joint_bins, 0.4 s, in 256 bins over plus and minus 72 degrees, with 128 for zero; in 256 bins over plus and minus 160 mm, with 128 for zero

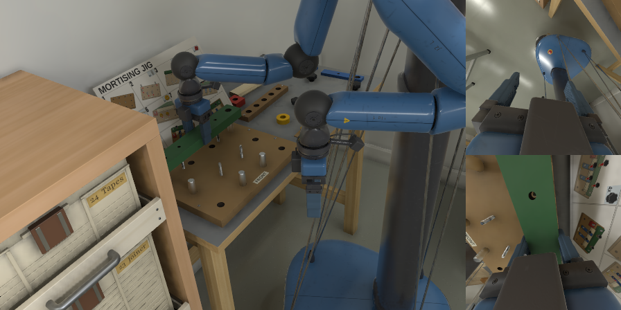R joints -20 10 95 0 -105 -41, 472 -77 891, 0 0 -100, 87 -49 0, 56. L joints 0 -51 145 0 -94 0, 139 216 925, 0 0 -100, 0 -100 0, 94. Torso joints 756. Base. Camera 137 976 1596, 18 -79 -58, -98 -15 -11

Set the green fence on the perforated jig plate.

128 128 125 128 131 128 121 128 128 128 128 128 128 255 128 128 128 128
